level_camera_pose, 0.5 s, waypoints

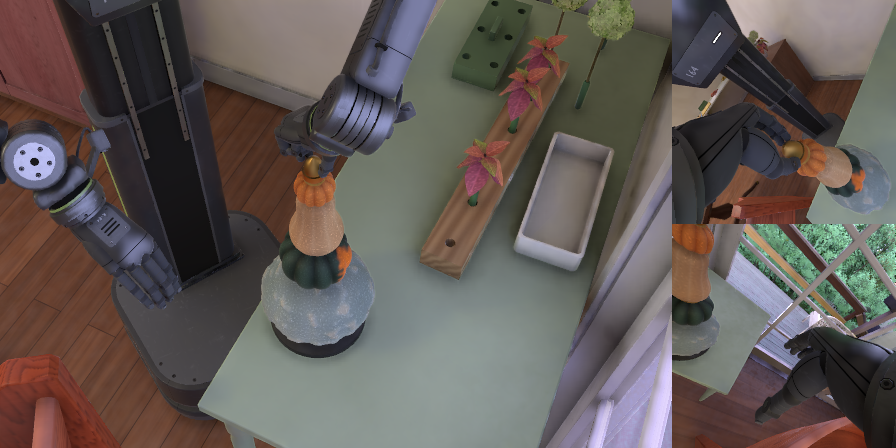R -241 805 496, 0 100 1, 84 0 -55, 81, tips 13 -10 103, 18 89 104, 3 89 105, -11 91 102, -24 88 86. L -26 756 636, -1 100 -1, 57 0 -82, 26, tips 13 -20 104, 16 -58 106, 4 -58 105, -9 -36 47, -18 -35 43. Base. Camera 1179, 0 82 58, 100 0 0
R440701374500600501584500445081t500500500i500500500m500500500r500500500l500500500 L494689409499600499557500418026t500500500i500500500m500500500r500500500l500500500 B500500500

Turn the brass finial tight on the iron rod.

R440701374501600501584500446081l501500500 L490677424499600499557500418078t500528500i503473499m501471500r500502507l501502507
